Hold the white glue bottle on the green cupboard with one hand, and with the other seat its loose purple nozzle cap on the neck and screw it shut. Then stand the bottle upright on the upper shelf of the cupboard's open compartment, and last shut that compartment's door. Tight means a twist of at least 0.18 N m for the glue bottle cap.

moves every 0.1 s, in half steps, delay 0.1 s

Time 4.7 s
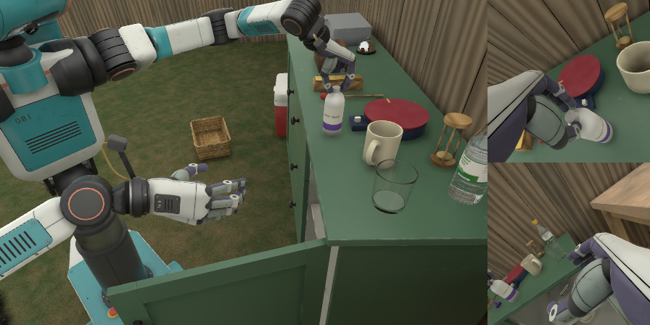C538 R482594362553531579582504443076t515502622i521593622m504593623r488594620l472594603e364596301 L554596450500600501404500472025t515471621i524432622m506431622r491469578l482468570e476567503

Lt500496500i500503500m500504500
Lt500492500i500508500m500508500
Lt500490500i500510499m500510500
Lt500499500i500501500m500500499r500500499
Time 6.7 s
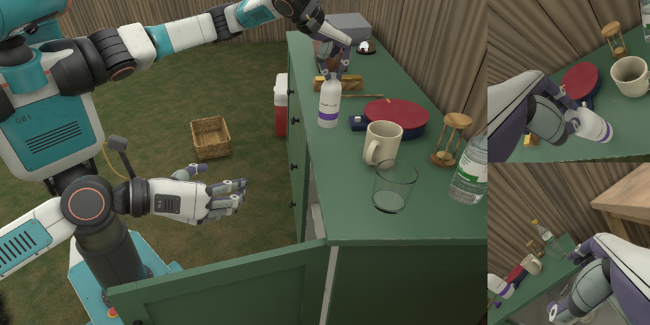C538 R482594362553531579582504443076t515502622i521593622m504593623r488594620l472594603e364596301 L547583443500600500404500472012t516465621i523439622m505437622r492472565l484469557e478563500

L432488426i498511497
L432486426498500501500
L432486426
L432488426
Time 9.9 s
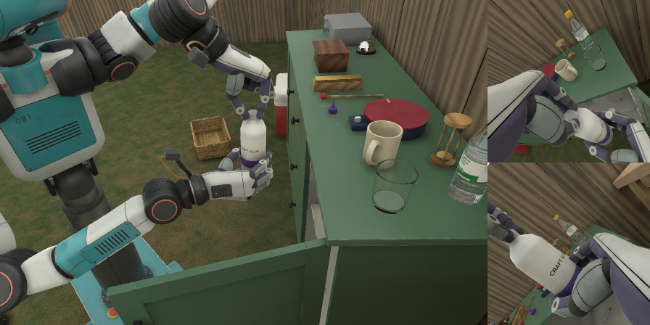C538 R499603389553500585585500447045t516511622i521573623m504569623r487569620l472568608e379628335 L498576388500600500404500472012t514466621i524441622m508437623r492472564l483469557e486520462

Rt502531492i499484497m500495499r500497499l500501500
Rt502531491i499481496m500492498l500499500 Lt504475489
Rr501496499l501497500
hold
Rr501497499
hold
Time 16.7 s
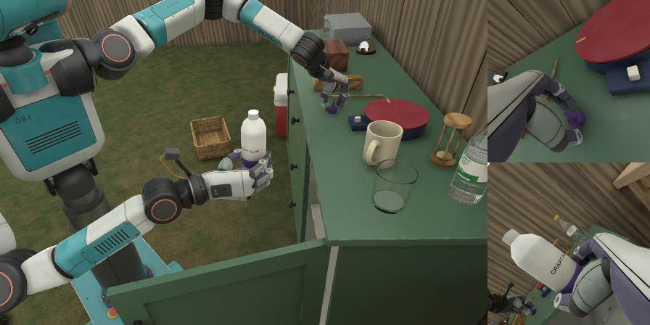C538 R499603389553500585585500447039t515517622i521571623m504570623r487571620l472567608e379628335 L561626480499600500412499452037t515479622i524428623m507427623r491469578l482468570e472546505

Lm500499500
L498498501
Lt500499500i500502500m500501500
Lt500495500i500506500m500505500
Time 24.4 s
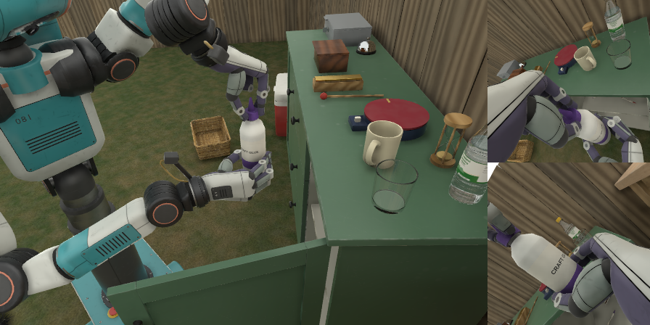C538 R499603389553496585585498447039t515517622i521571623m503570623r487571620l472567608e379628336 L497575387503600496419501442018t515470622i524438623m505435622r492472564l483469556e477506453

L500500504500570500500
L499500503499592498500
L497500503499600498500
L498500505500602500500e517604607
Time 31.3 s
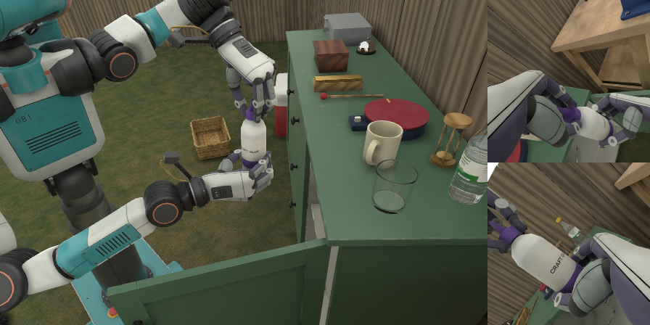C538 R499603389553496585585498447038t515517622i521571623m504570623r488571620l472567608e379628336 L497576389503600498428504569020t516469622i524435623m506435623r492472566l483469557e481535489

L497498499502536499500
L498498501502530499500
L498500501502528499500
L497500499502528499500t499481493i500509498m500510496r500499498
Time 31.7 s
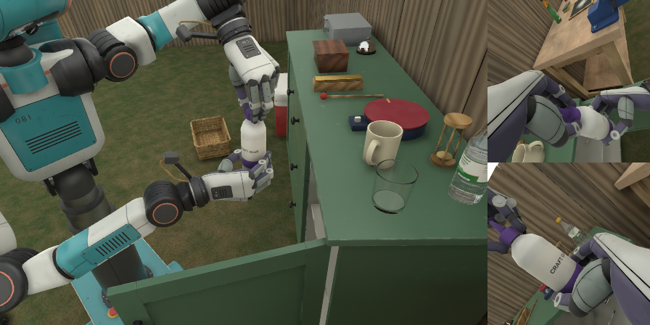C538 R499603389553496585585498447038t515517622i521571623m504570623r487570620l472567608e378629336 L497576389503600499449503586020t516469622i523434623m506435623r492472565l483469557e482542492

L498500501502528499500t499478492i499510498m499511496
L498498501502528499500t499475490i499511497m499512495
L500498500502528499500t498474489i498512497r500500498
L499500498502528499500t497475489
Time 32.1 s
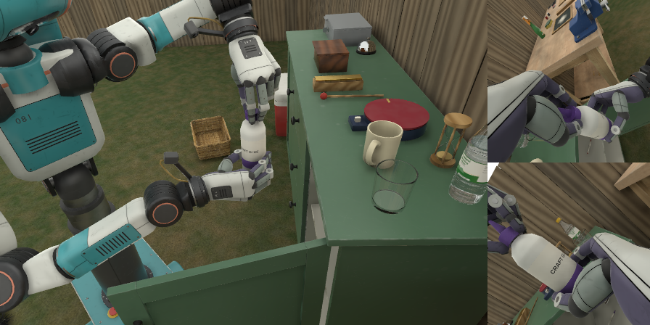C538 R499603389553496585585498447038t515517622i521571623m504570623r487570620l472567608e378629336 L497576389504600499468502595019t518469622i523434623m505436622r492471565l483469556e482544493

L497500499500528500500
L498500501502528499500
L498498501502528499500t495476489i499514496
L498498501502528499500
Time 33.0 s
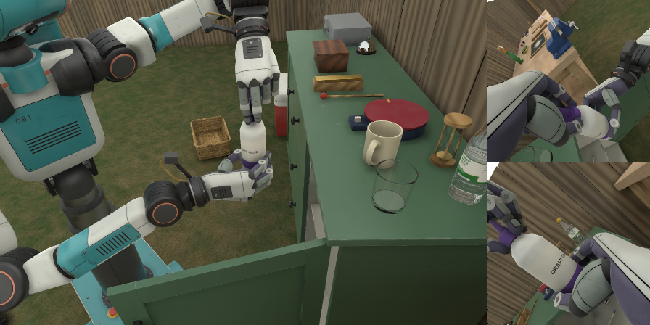C538 R499603389553496585585498447038t515517622i521571623m504570623r487570620l472567608e378629337 L497577388504600499498501600018t519468622i524434623m505436622r492471564l483469556e483544492

L498498501502510499500
L498498501500516500500
L500500500500520500500t490476489
L498500501502520499500
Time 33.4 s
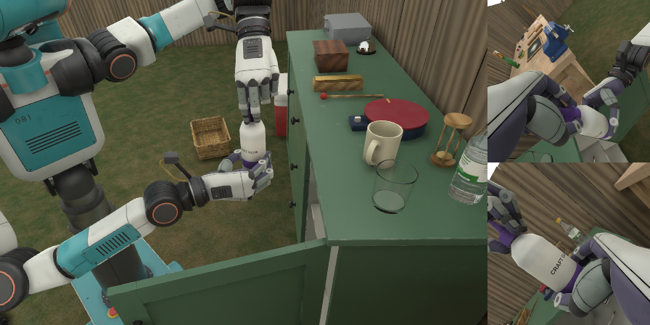C538 R499603389553496585585498447038t515517622i521571623m504570623r487570620l472567608e378629337 L497577388504600499505501600018t519468622i524434623m505436622r492471564l483469556e483544491

Rt502533490r500497500l502499500 L497498499
hold
hold
Rt502533489m500495499r500496499 L498500501500510500500
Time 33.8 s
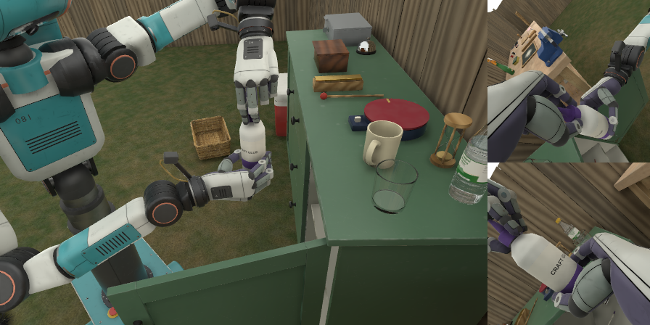C538 R499603389553496584584498446038t515517622i521571623m504570623r487570620l472566608e378629337 L497577388504600500512500599018t519468622i524434623m505436622r492471564l483469556e483542490

L498500501502518499500
L498498501502520499500
L498498501500518500500t498479491i497515496m501509496
R500500500500500500500 L498498501500512500500t507486496i497515496m501506498
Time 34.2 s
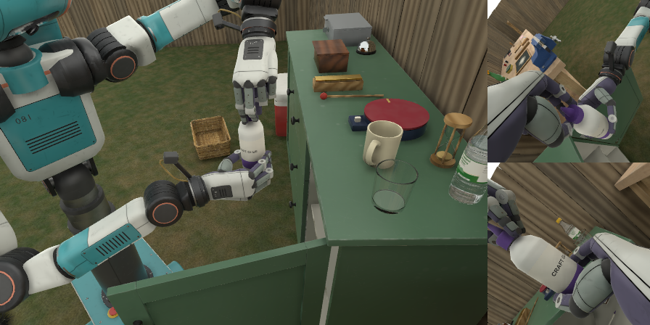C538 R499603389553496585585497447038t513517622i521570623m503570623r487571620l472566608e378629336 L497577388505600500523499597006t503460618i525436623m506442620r492471564l483469556e483541489

Rt507533489 Lt513492499i498507498m500502500
Lt511501502i500498501m500499501
Rt510533490 Lt509499501i500498501m499501500
Lt506498500m499502500
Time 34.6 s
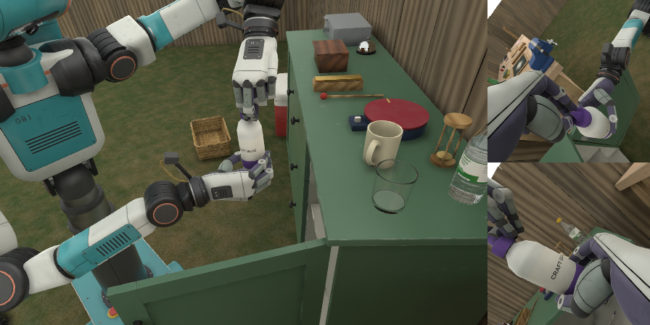C538 R499603389553496585585497447038t509517622i521570623m503570623r487573620l472566608e378629337 L497576388505600499527499596000t511454617i523443621m506442621r492471564l483469556e484541489

Rt513533489i499481495l501500500 L498500501t504504501i500498500m500499500r500500502l500500502
Lt503515503i501491501m500492501r500500503l500500509
Lt503522505i501487502m501487502r499499509l499499509
Rt514534489 Lt503521504i501489501m500488502l499499511
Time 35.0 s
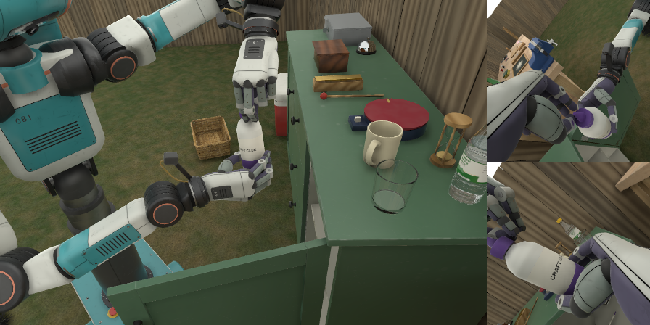C538 R499603389553496585585496447038t509517622i522569623m503570623r487572620l472566608e378629336 L497576388505600499527499596008t512460619i523437622m506438622r492471568l483469561e484541488

Lt504518503
Rt516534489l499500500 Lt505514502m500498500r500499503
Lt506511502r500499503l501499502
Ri498481495m500494498r500494499l500500499 Lt507508501l501499502
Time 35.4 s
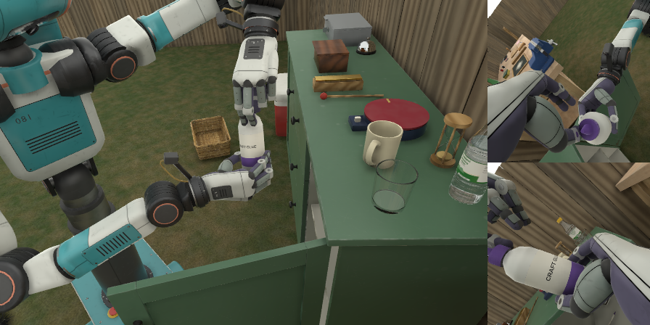C538 R499603389553496585585496447037t510517622i522569623m503569623r487571620l472566608e378629336 L497576388505600499527499596034t512478622i524428623m506429623r492470576l481468569e484541488

Lr500499502
Rt517535488l501500500 Lt507504501
Lt507503501
Lt508502501
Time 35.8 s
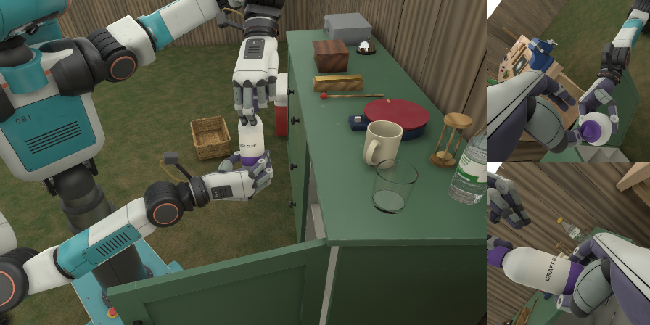C538 R499603390553496585585496447037t511517622i522569623m503568623r487571620l472566608e378629336 L497576388505600499527499596036t513480622i524428623m506429623r492469578l482468570e484541488

L496500501
Rt518535488i498481495m501496499 L497498488t508502500
L499492475t508505500i500497500m500497500
L497470477t507508500i500495500m500494500
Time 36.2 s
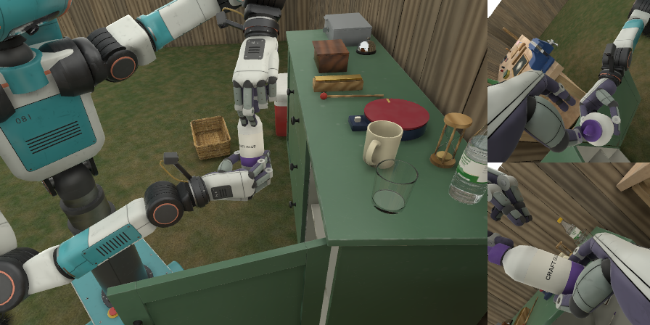C538 R498603390553496585585496447037t513516622i521569623m504568623r487570620l473566608e378629336 L497576386505600500527499596036t515479622i524428623m506429623r492469578l482468570e484539487

L494450490i500495500
L493444499
Rt507533489i499480495r500496499 L494450500t503503500
Rt503532489 L496460500t500499500
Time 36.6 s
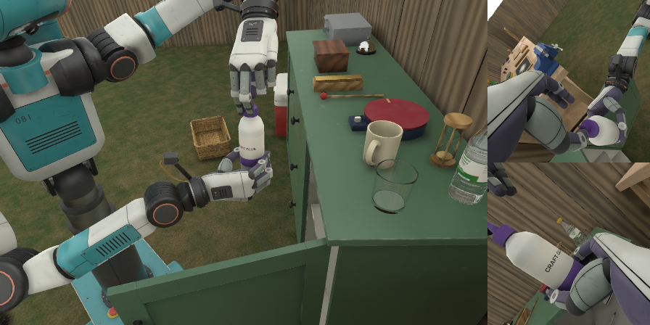C538 R499603389553496585585497447034t526519621i520570623m504567622r487567619l473566608e378629336 L496566384505600500527499596049t520486622i524423623m506423623r492469578l482468570e484533484

Rt497530490m500498499r501496499 L498472501t496496500
Rt496530490i501478494 L498486501t495496500
Rt496530490 Lt496497500
hold
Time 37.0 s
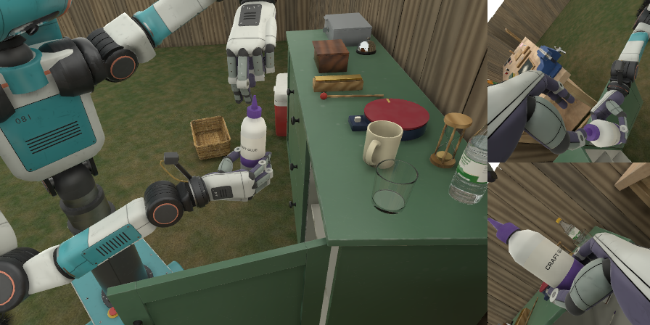C538 R499603389553496585585497447034t524519622i519570623m504567622r487566619l473566608e378629336 L496561384505600500526499596045t516483622i524423623m506423623r492469578l482468570e483530483

Rt497531490
hold
R498498501503500497500t497531490e497506510
R498498501506500493500e497510514 Le504506499
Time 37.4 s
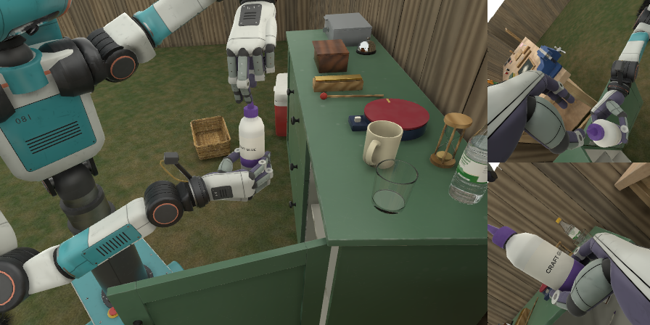C538 R499603389553495585585497447035t520518622i520569623m504567622r488567619l473566608e378629336 L496561384505600500526499596045t515483622i524423623m506423623r492469578l482468570e483530483

R500498500507500491500
R502498499509500490500t499531490i501480495
R500498500507500491500
R499498503504500494500
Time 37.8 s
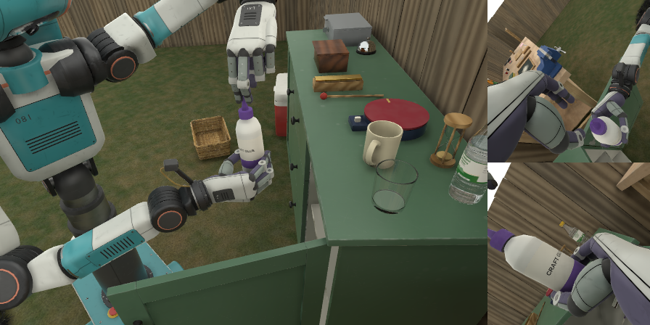C538 R499603389552486584584495447035t518518622i521569623m504567622r488569619l473566608e378631339 L496561384505600500526499596045t515483622i524423623m506423623r492469578l482468570e483531483

hold
R498498501
hold
hold
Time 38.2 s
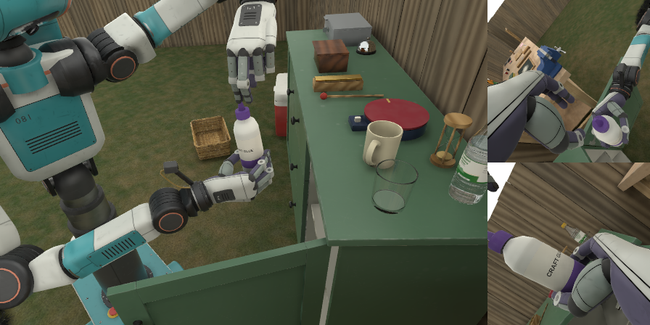C538 R499603389552484584584494447035t517518622i522568623m504567622r488569619l473566608e378631339 L496561384505600500526499596045t515483622i524423623m506423623r492469578l482468570e483531483

L497500503499492498500t500499500i500502500m500502500
L495500504497484499500t500498500i500501500m500501500r500500499
L494500507497478499500t501489498i499506500m500506499r500501497l501500498
R500498500 L494500507497470499500t500498500i500501500m500501500r500500499l500500501
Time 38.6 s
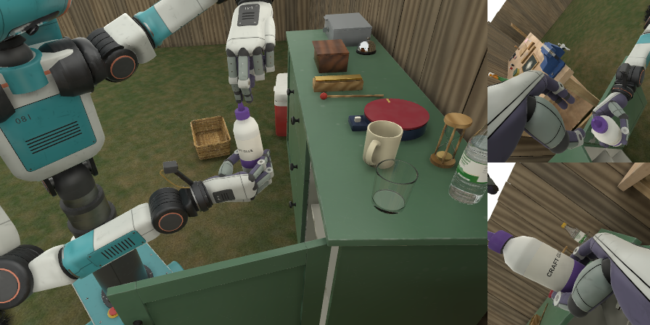C538 R499603389552484584584494447035t517518622i522568623m504567622r488569619l473566608e378631339 L496562384505600499518500598042t515481622i524424623m506424623r492469578l482468570e483532485

L492502507495466498500t500492498i500504499m500505499r500500499l501500500
Rt500531490i499482495 L493502509495466498500t499504500i500498500m500498500r500500501l500500501
L493502509495466498500
L492502507495464498500t500505501m500497501
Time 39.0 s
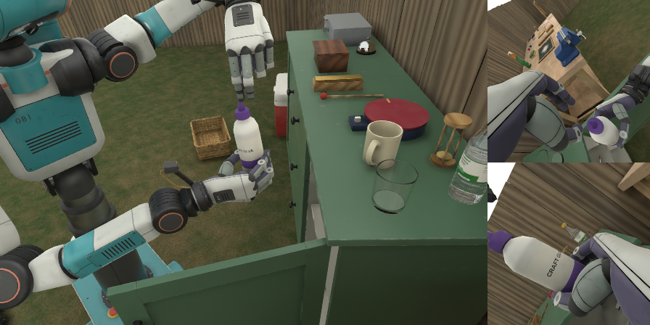C538 R499603389552485584584494447035t516518622i522568622m504567622r488569619l473566608e378631339 L495562386507600497493503600035t515477621i524427623m506427622r492469578l482468570e481535489

L492502507496464500500t500502501
L492502507496466500500
L493502509495466498500
L493502509495464498500
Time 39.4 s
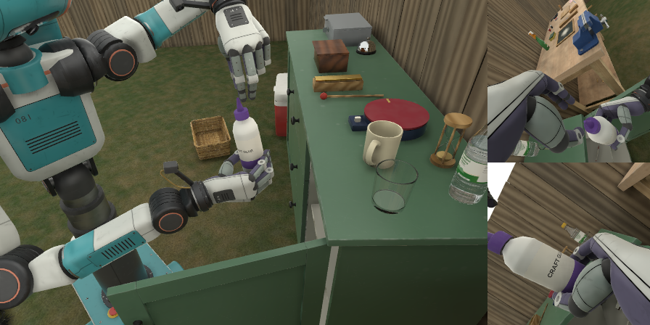C538 R499603389552484584584494447034t515518622i522568622m504567622r488569619l473566608e378631339 L493563388509599495467507594040t515480622i523425623m506425623r492469578l482468570e479536493

L492502507496464500500
L492502507496466500500
L492502507495468498500e497490499
Re499504507 L494504507497472499500t500499500i500501500m500501500e499490496
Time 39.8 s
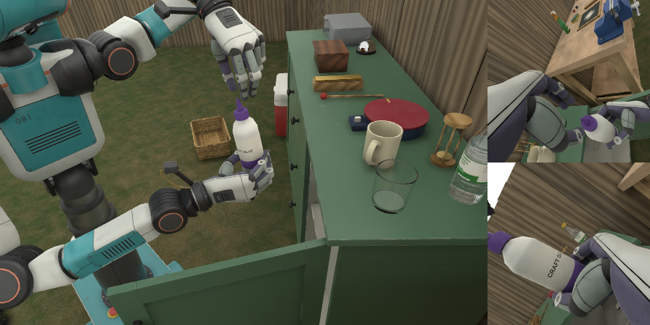C538 R499603389552484584584494447034t515518622i522568622m504567622r488569619l473566608e378631339 L492564389511599494443511582040t515480622i523425623m506425623r492469578l482468570e478535494

L497514503498480501500
L500526500497488499500
L502534499499494498500
Rm500498500r500492498 L502540499
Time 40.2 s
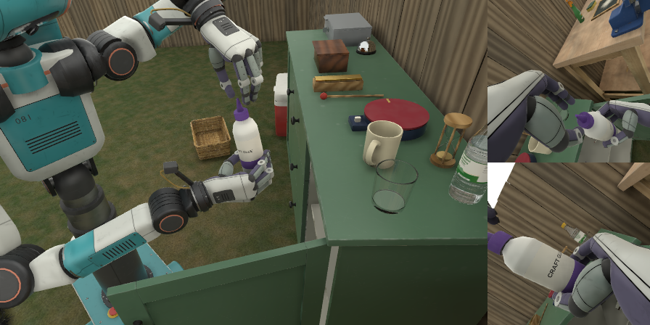C538 R499603389552484584584494447034t515518622i522568622m504567622r488569619l473566608e378631340 L492568390513599494433514573038t515479622i523426623m506426623r492469578l482468570e478535493

L504536499
L504528499
L502516499
hold
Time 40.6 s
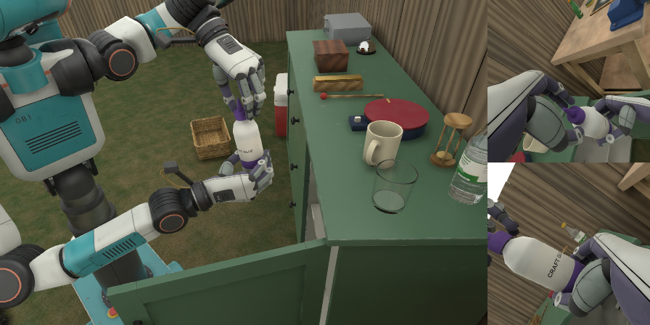C538 R499603389552485584584494447034t515518622i522568622m504567623r487569619l473566608e378631340 L493575389513599494433513573038t515479622i523426623m506426623r492469578l482468570e480537493

L498498501
hold
Lt500498500i500501500m500502500
L495500498i500501500
L493502494498500501500t501490498i500504500m500505499r500500497l501500498
Lt500498500i500501500m500503500r499500500l501500501
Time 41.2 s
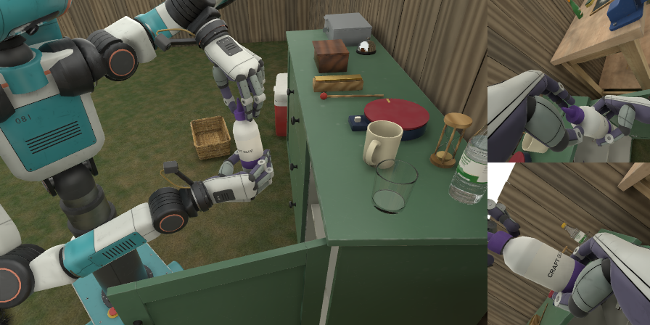C538 R499603389552485584584494447034t515518622i522568622m504567623r487569619l473566608e378631340 L492575389513599494433513573036t515478622i523427623m506427623r492469578l482468570e480537493

L497500499t500496500i500504500m500505500
Lt499495501i500506500m500507500r500500501
Lt500491500i500510500m500510500
Lt499500500i500510499m500505500
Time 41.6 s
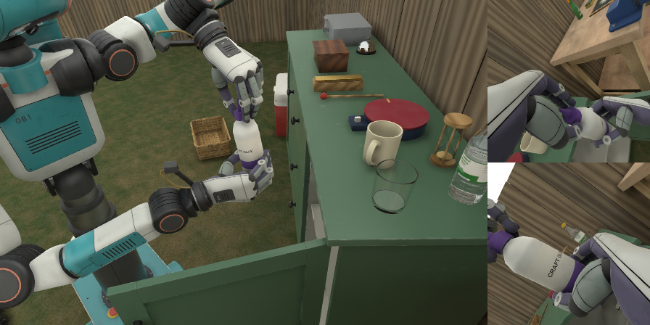C538 R499603389552484584584494447034t515518622i522568622m504567623r487569619l473566608e378631340 L492576389513599493433514573025t515472622i523431623m506433623r491469578l482468571e480537492

Lt501491497i500502499m500504498r500500498l501500499
Lt502480492i499504498m499507496r500501496l501500497
Lt503478492l502501496
Lt502482493i499506498m499508496r500501496l502501496
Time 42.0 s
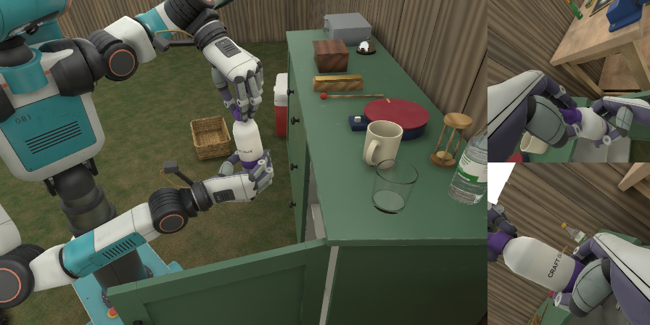C538 R499603389552484584584494447034t515519621i522568622m504567623r487569619l473566608e378631340 L492576389513599493433513573021t515471622i524435623m506435623r492469577l482468569e480537492

L498498501500502500500t502482494i499508499m500511496r500501496l502501496
L498498501502512499500r500501496l501501496
L500498500504522499500i499509498r500501496l501501496
L500498500504526499500r500501496l501500496
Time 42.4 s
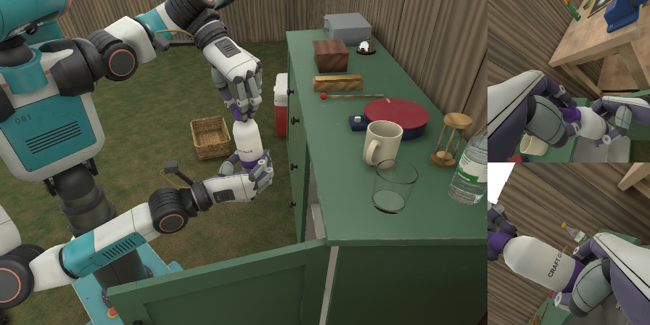C538 R499603389552484584584494447034t515519621i522568622m504567623r487569619l473566608e378631340 L492576389513599494436513575020t516469621i524434623m506435623r492470573l483470564e480538493

L500498500504526499500r500501496
Rt503530491r501492498 L498498501504528499500t499482493r500501496
L498498501504528499500t498481493r500501496l500500498
L499498503502524499500t497478491i498511497m500510496r500500496
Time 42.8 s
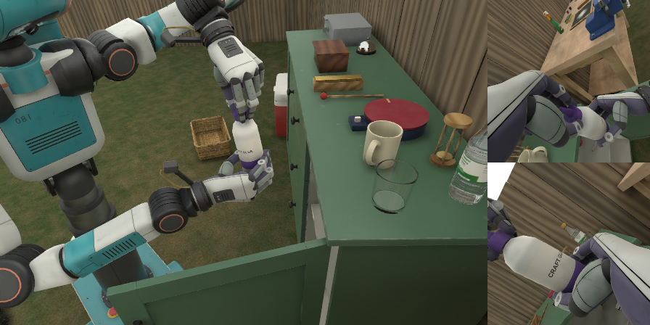C538 R499603389552484584584494447034t515519622i522568622m504567623r487569619l473566608e378632340 L492576389513599494452511587019t519470622i524434623m506436622r492472569l484470560e480544495

L498498501502518499500t497476490i498513497m500511495l500499499
L498498501500510500500t496475489m500512495r500500497l500499499
L498498501500504500500r500500497
Lt494476490i498514496
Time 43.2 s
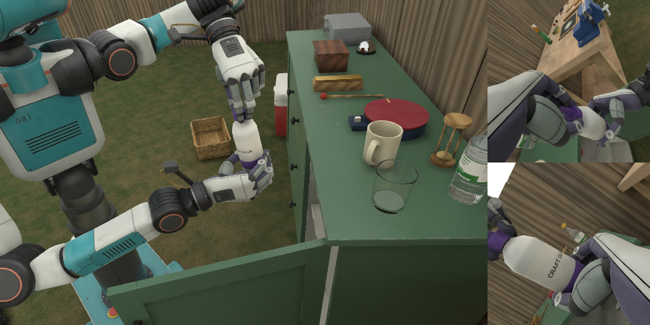C538 R499603389552484584584494446034t515518622i522567622m504567623r488569619l473566608e378632341 L492576389512599493464511593019t520469621i523434623m506437622r492472566l483469557e481547496

hold
Lt497482493i499511497m500509496
Lt498493498i500503500m500503499r500500499
Lt500500499i500499500m500499500r500500501
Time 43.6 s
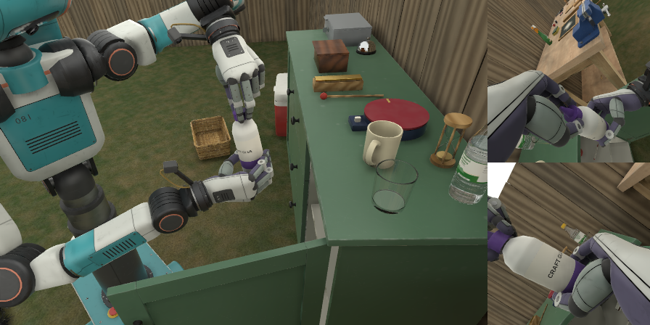C538 R499603389552485584584494446034t515518622i522567622m504567623r488569619l473566608e377632341 L492576389512599493465511593019t521469622i523434623m506437622r492472564l483469557e481547496

Lt499500500r500500501
Lt499501500i500499500m500499500r499500500
Lm500499500r500500499
Lt499502500i500497500m500497500
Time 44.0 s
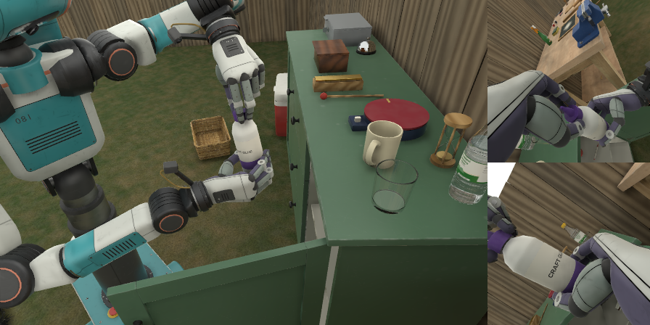C538 R499603389552484584584494447034t515518622i522567622m504567623r488569619l473566608e378632340 L492576389512599493465511593023t521471622i523431623m506435623r492472565l483469557e481547496

Lt497506500i500496500m500494500r500500503l500500503
Lt496505500m500494500r500500505l500500505
Li500499500r499498509l500499510
Lt497501500i500501500m500499500l500499506
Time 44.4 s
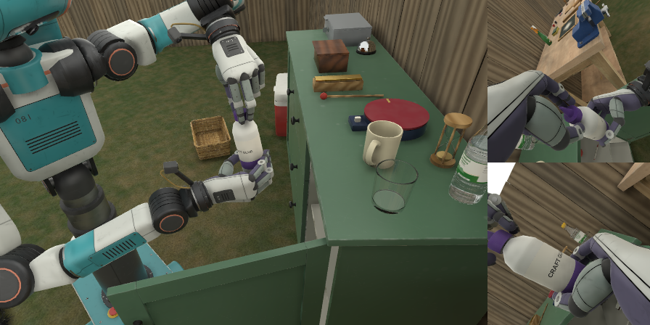C538 R499603389552484584584494447034t515518622i522567622m504567623r488569619l473566608e378631340 L492576389512599493465511593033t518476622i523427623m506429623r492472569l483469560e481547496

hold
Lr500499503l500500502
Rt504531490m501498499r500492497 Lr500499503l500500502
Ll500499502
L500496500t499502500i500498500m500498500l500499504
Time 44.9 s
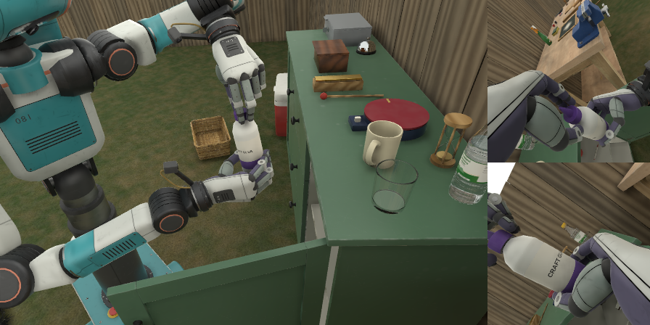C538 R499603389552484584584494447033t516518622i522567622m504567622r488568619l473566608e378631340 L492576389512599493465511593033t516476622i523429623m506428623r492469577l483469567e481547496

Rm500499500r500494498 L500480500t499505500i500495500m500495500
L498462501t500502500i500499500m500499500
L503446507494496507500t500504500i500497500m500497500
L510440515484490515500t500506500i500494500m500495500
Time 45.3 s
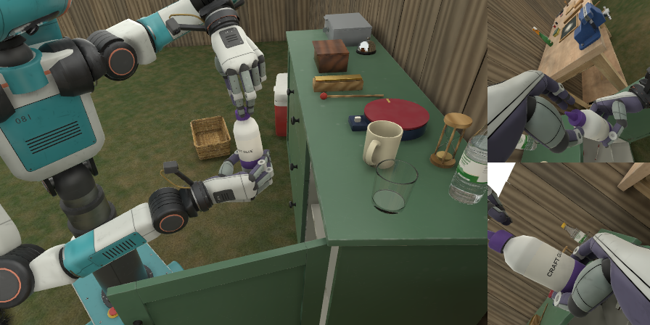C538 R499603389552484584584494447033t516518622i522567622m505567623r487568618l473566608e378631340 L492570389512599493465511593039t515479622i523426623m506425623r492469578l482468570e480544495

L517464526475486525500t500509500i500491500m500491500
L521490530468482532500t500511500i500489500m500489500
L522504534465480536500t500511500i500489499m500489500
L522506534467480537500t500510500i500491499m500490500e491644493
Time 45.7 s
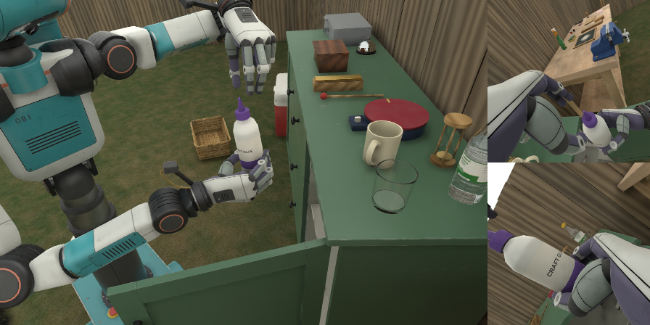C538 R499603389552485584584494447033t516518622i522567622m505566623r487568618l473566608e378631340 L495564394493596473451521584060t515490622i523415623m506415623r492469578l482468570e480561498

Rr501495499 L519508531469480536500e479622491
L518514529467480535500e471614486
L514524525467480535500i500499500
L509534518467480535500
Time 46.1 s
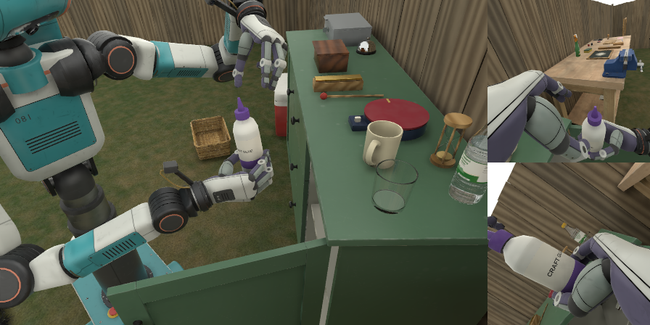C538 R499603389552485584584494447033t516519621i522567622m505567623r488568618l473566608e378631340 L499566400475581447432524569075t515498622i523408622m506407623r492469578l482468570e476591495

L505542513468482534500
L503550507470482533500
L501548504472484528500
L499538503477486522500
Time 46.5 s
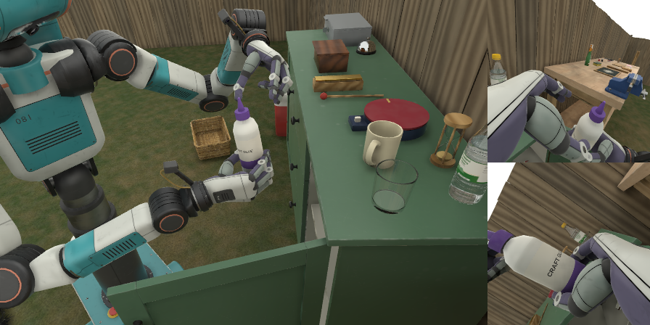C538 R499603389552485584584494447033t516519621i522567622m505567623r488568618l473566608e378632340 L500575401466557425417519553075t515498622i523408622m506407623r492469578l482468570e464614491

L498528501483490517500
L498520501490494513500
L498510501494498507500
hold
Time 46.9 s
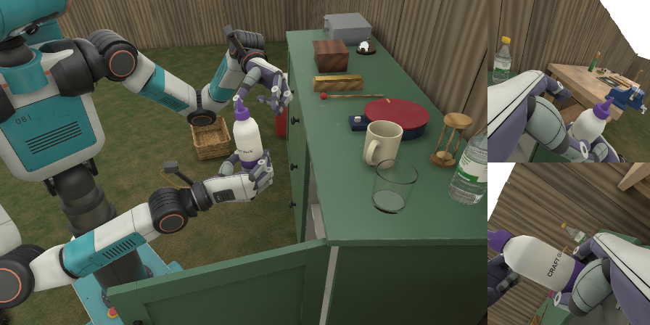C538 R499603389552485584584494447033t516519621i522567622m505567623r488568618l473566608e378632340 L500581401465544417412515545075t515498622i523408622m506407623r492469578l482468570e453625488

L500498500
hold
hold
Lt500502500i500498499m500499500r500500501
Lt500505500i499494498m500496500r499496514l499499505
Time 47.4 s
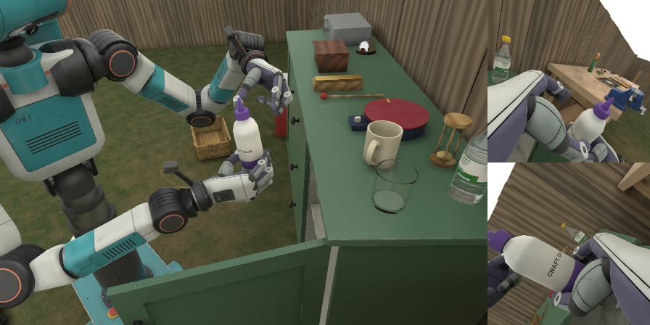C538 R499603389552484584584494447033t516519621i522567622m505567623r488568618l473566608e378632340 L500581401465543417412515545076t515498622i523408622m506407623r492469578l482468570e453626487

Lt500509500i498491497m499492500r497477535l497490522
Lt500510500i498491497m498490500r495445541l491461534
Lm498492500r497432525l491438524
Lt500504500r499450506l493444506
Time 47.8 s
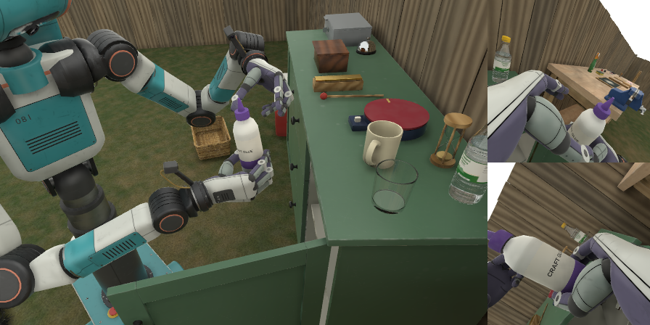C538 R499603389552484584584494447033t516519621i522567622m505567623r488568618l473566608e378632340 L500581401465543417412515545093t515508622i522398619m505398623r487433620l478445601e453626487

Lr501479498l496469495
Lr500492498l499488495
Rt502530491m500498499 L497500499t500498500i500502501m500501500r500499499l500501501
L494504490t500494500i500505502m500505500r500504499l500506503
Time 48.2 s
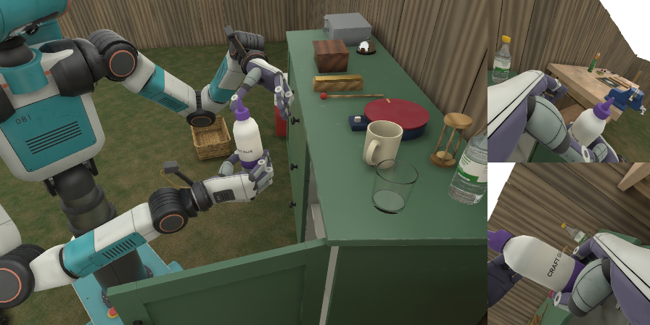C538 R499603389552484584584494447033t516519621i522567622m505567623r488568618l473566608e378632340 L500580401465543417412515545093t515510622i521396619m504395623r487396620l472401600e453626487

L489510477t500491500i500507502m500508500r500508499l501509504
L486514471t500490500i500509503m500511500r500510500l500503502
L486516469500498500500t500490500i500510502m500511500r500509500l500503501
L486516469t500496500i500501500m500501500r500503500l500499500
